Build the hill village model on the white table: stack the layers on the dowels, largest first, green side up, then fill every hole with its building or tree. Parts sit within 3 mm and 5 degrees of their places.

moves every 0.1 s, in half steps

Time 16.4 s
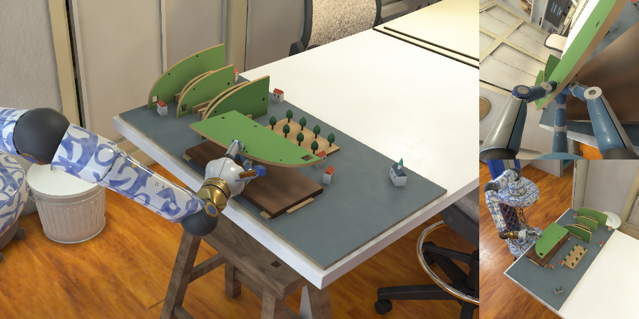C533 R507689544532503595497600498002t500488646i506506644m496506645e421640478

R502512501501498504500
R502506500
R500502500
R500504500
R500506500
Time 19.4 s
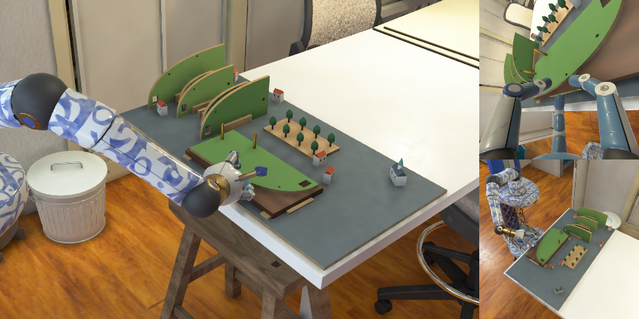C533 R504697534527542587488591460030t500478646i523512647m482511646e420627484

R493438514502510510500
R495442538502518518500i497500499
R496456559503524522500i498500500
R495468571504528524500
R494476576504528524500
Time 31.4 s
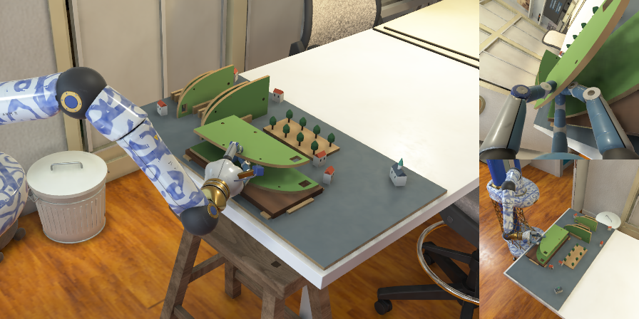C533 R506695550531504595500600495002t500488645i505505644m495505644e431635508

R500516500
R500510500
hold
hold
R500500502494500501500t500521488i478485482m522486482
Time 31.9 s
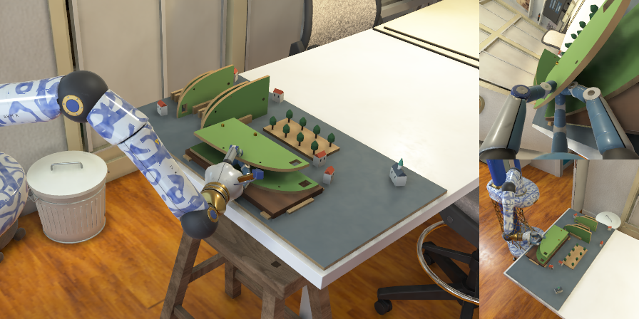C533 R506697550531505595500600495002t500488645i505505644m495505644e432637508

R500502502488500503500t500507497i492495495m508495495
R500502502483500506500t500499500i501500500m499500500
R500502502477500508500t500499500i501500500m499500500
R498502500471500509500t500498499i501500499m499500499
R497502495468500510500t500498499i501500499m499500499
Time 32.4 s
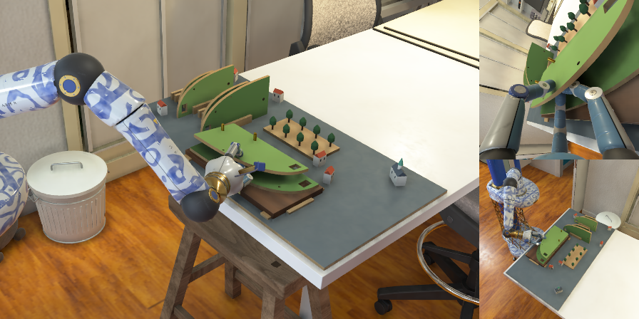C533 R506698549531525592493597476008t500485646i507508645m492507644e430630512

R497500486468500510500t500495500i507503500m494503500
R495500481471500507500t500492501i511504501m490504501
R494500483481500505500i514504502m489504502
R495498489t500498501i512503502m493502502
R497500488i509501501
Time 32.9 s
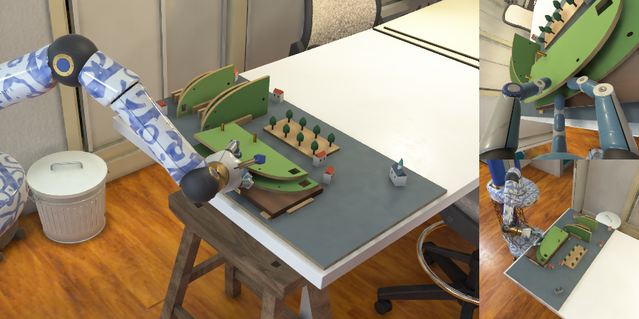C533 R505698545529542586488591460029t500477646i521513646m482511646e427623516

R497500486t500501500i506500501
R496502483
R493498479i501499500
R493476479i497499500
R497450486500502502500i495499500
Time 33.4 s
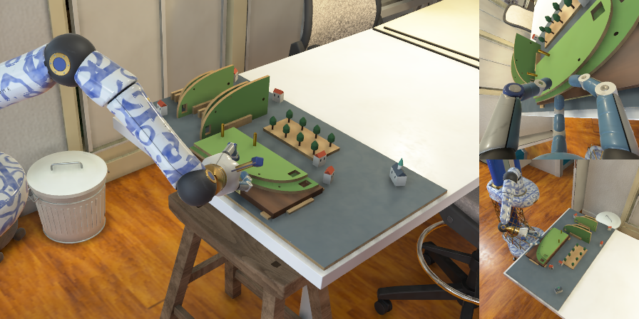C533 R503695540529542586488591460031t500478646i524512647m481511646e427621514

R501440504502510510500i495499500
R504442524504518517500i496499500
R508456539503524522500
R512470547504528524500
R513480550504528526500
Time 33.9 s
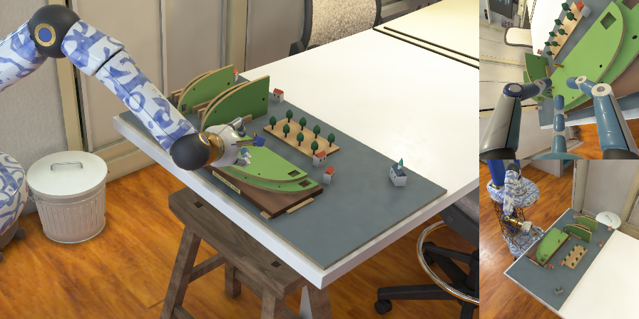C533 R506684548538544581465588469028t500478646i519511647m481511646e420610520

R511480551504528526500
R508482549504528524500
R508482549504528524500
R508482548504528524500
R504484548504528524500
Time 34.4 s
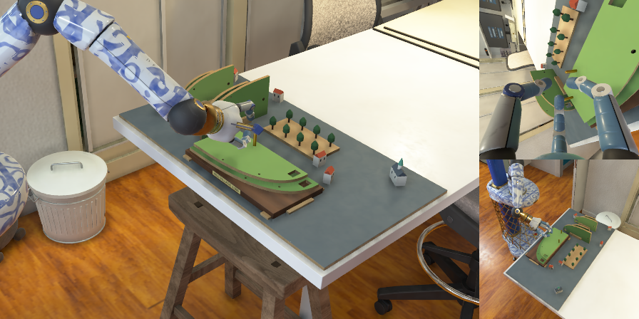C533 R508679561547550572440578485028t500478646i519511647m481511646e414603529

R502484547504528524500
R501484545504528526500
R499486544504528526500
R497488544504530524500
R495488545504530524500
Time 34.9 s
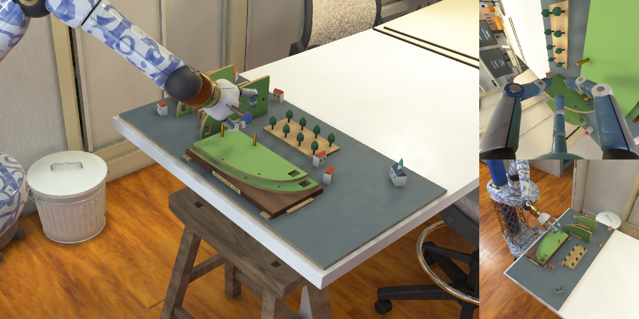C533 R509676573553558562422562507028t500478646i519511647m481511646e407598538

R494488543504528524500
R492490541504528526500
R490490542504528526500
R488490540502528524500
R485492539503528526500
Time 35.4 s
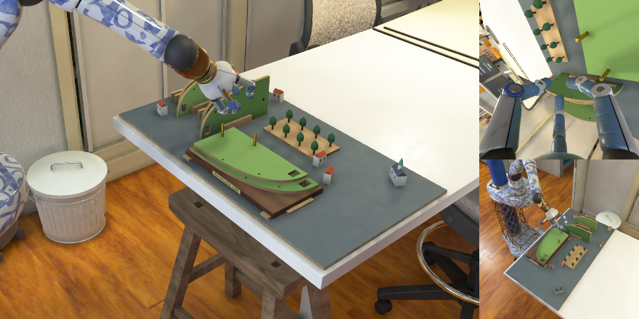C533 R506674584553568551415543531028t500478646i519511647m481511646e401596546

R483494537504528526500
R483496537504528526500
R483496537504530524500
R480496536504530524500
R478494536504528526500
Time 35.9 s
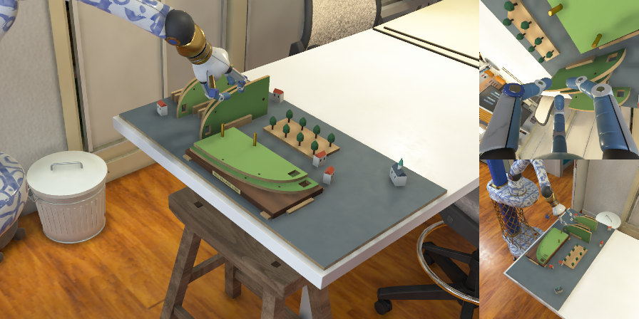C533 R501673593549577541419522555028t500478646i519511647m481511646e395597557

R480494536504528526500
R482496535504528524500
R484500535504528524500
R488504532503524522500
R493510529502518518500
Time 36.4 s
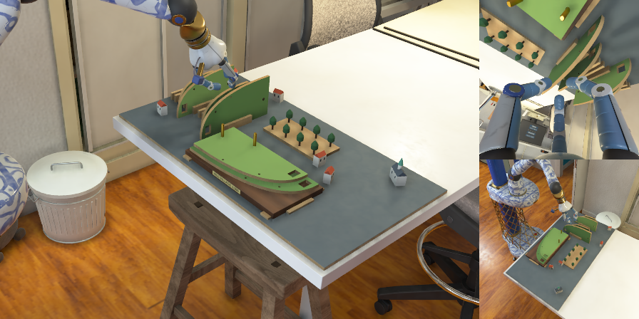C533 R497673602540585534432503573028t500478646i519511647m481511646e393602567

R498516523503512512500
R504520517501508506500
R504514509
hold
hold
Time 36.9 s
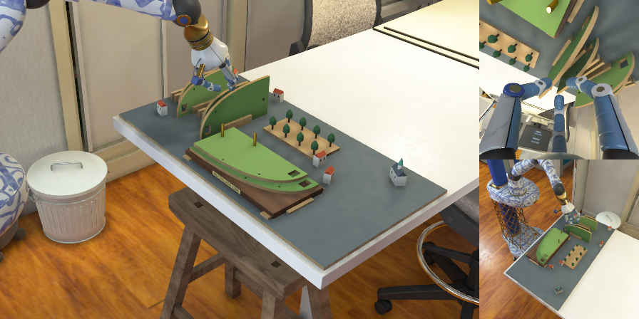C533 R497676605538586533435500576028t500478646i519511647m481511646e395606570

hold
hold
R505512503
R508524506
R511530510
R513530511
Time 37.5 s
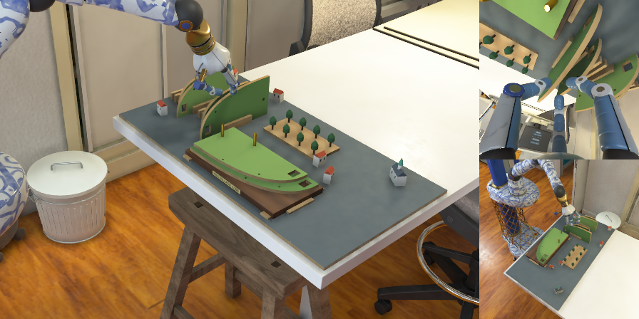C533 R499680606538586533435500576028t500478646i519511647m481511646e397608571

R511526510
R508520506
R505510503502500500500
hold
hold
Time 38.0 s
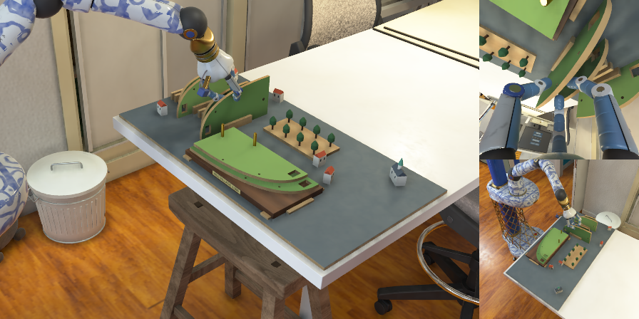C533 R501685608538586533435499576028t500478646i519511647m481511646e399612572

hold
Rt500504500i495497500m504497500
hold
Rt500504500i495497500
Rt500504500i495497499m504498500
Rt500504500i495497499m504498500
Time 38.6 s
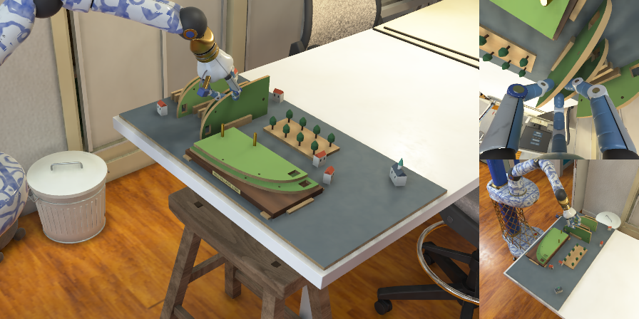C533 R501685608538586533435499576017t500483646i514508647m485508647e399612572

Rt500504500i495497500m504498500
Ri496498500m504497500
Rt500499500i500499500m504497500
Rt500501499i498498499m501499499
Rt500512494i486491491m513492492
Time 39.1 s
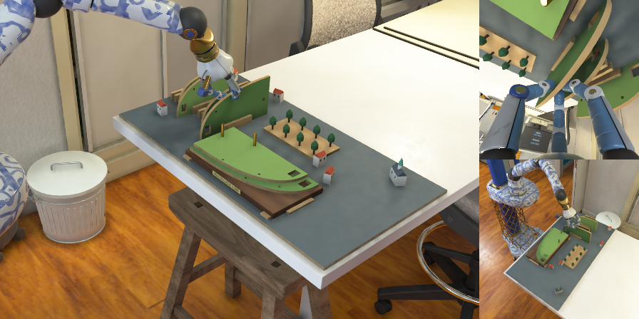C533 R501685608538586533435499576010t500484647i510506647m490506647e399612572

Rt500524487i474484480m524486481
Rt500530481i469481471m530482473
R500490500m526482475
R500474500i471481472m527482474
R500452500t500527482
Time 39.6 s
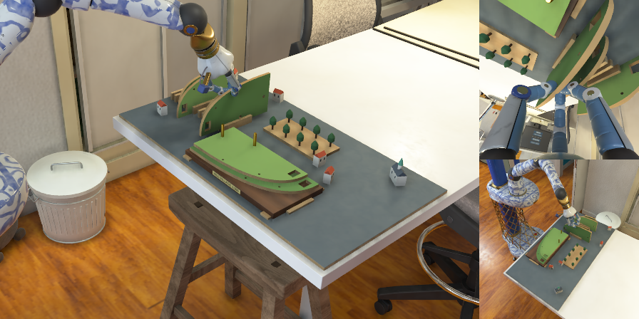C533 R501681608538586533435499576002t500488646i505505644m495505644e399611571

R500434498500500498500
R500426492498494492500
R503430479498486484500
R507442469498482476500
R510456465498478469500
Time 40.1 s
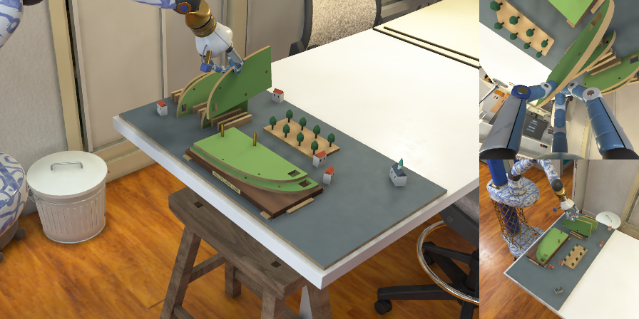C533 R502664603546581536428510569002t500488646i505505644m495505644e394603567

R508464465498478469500
R509468463496478470500
R507468463496476470500
R507468463498476469500
R507468463498478469500
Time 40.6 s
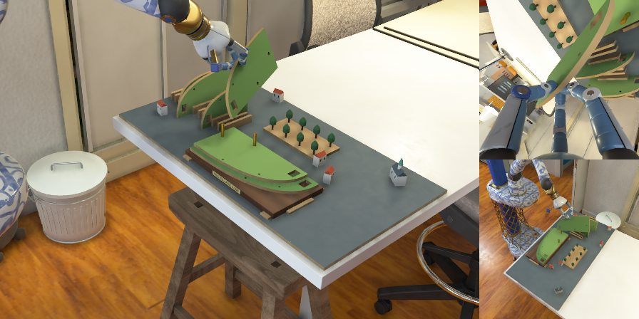C533 R504655594559567546421533552002t500488646i505505644m495505644e390593555

R509472463498478469500e499472440
R508476465496476468500
R507480463496476468500
R505488464498476469500
R505494464498476469500
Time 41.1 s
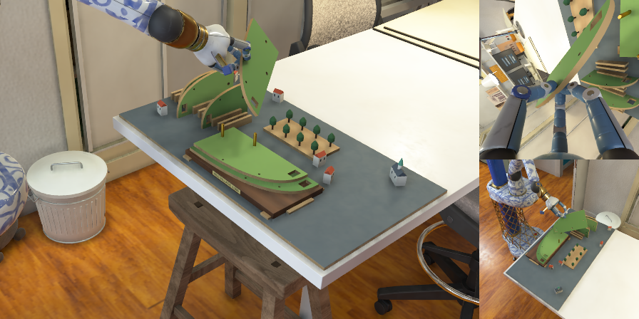C533 R506650584565551557425557534002t500488646i505505644m495505644e391588542

R505500464498476469500
R503506464498476468500
R503512464496476468500
R503516464496476468500
R503522464498476469500
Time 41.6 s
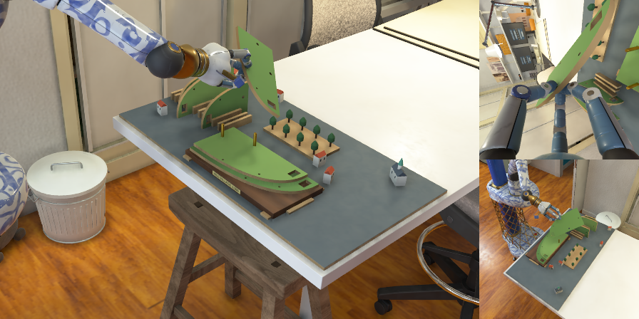C533 R507652575563535569439577517002t500488646i505505644m495505644e396589536

R501528463498476469500
R501534463498476468500
R499540465498476468500
R499546465498478469500
R497552466498478469500
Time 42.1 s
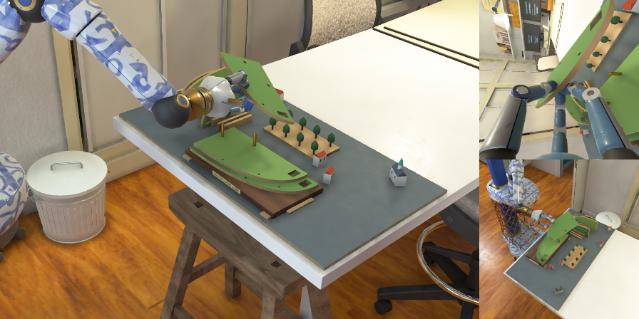C533 R507662566555521581461592503002t500488646i505505644m495505644e408598531

R496556466498476469500
R496560466498476469500
R496564466498476469500
R496562466498476469500
R496560470497480474500
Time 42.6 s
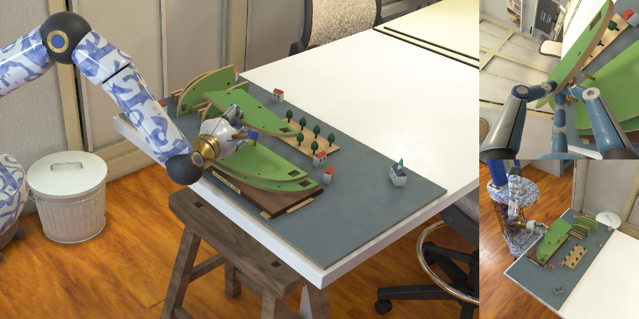C533 R505678558541510591488599495002t500488646i504505644m495505644e423615524

R498558476499484480500
R498550484500490485500
R498542492500494492500
R499528496
R500514500
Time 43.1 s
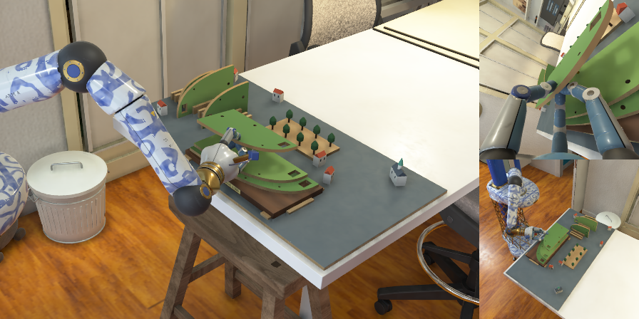C533 R504689555535507594498600493002t500488646i504505644m495505644e430628520

hold
hold
hold
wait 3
R503506497
R505510497500498498500
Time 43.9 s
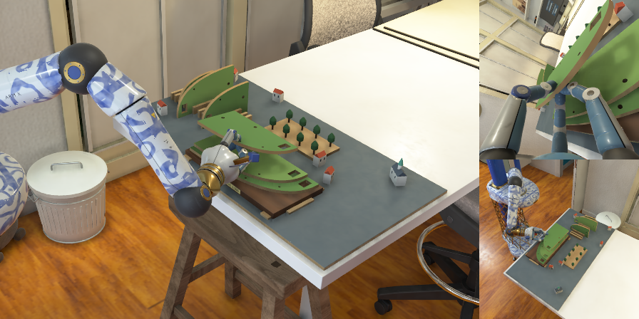C533 R505690554535507593498600493002t500488646i504505644m495505644e430628520

R503508497
hold
R500504500
R500508500
R500510500
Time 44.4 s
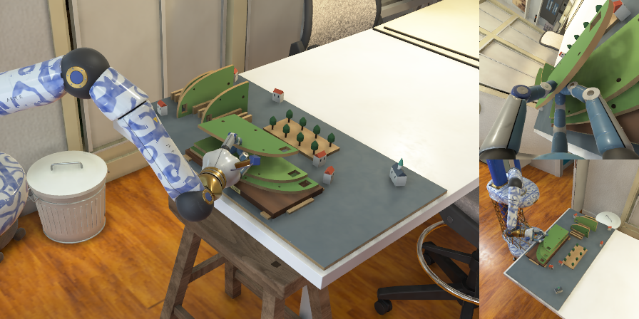C533 R505692554534507594498600493002t500488646i504505644m495505644e431631520

R500512500
R500516500
R500518500
R500514500
R500506500
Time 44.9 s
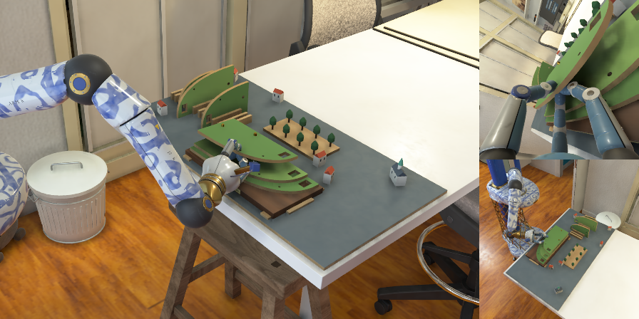C533 R505696554534507594499600493002t500488646i504505644m495505644e432634519

hold
hold
R500498500494500501500t500514492i484489488m515490489
R500498500488500503500t500501500i499500500m501500500
R500498502483500506500t500499500i501500500m499500500
